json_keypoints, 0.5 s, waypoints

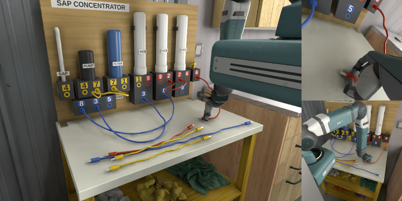R 512 -214 -2, 13 18 -98, 70 -71 -4, 2, tips 17 34 106, 19 57 108, 6 45 63. Camera -136 478 404, 82 -48 -32, -51 -86 1
{"arm": {"points": [496.3, -235.8, 114.6, 503.9, -206.4, -2.0, 519.6, -222.2, -2.8], "thumb": [17.4, 33.9, 106.2], "index": [18.8, 57.4, 108.0], "middle": [6.4, 44.8, 63.0]}}

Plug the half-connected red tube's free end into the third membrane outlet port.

{"arm": {"points": [478.6, -248.2, 105.2, 518.0, -210.3, -2.1, 527.9, -227.7, -2.7], "thumb": [18.5, 38.4, 103.5], "index": [19.5, 53.0, 105.4], "middle": [6.4, 43.9, 64.1]}}
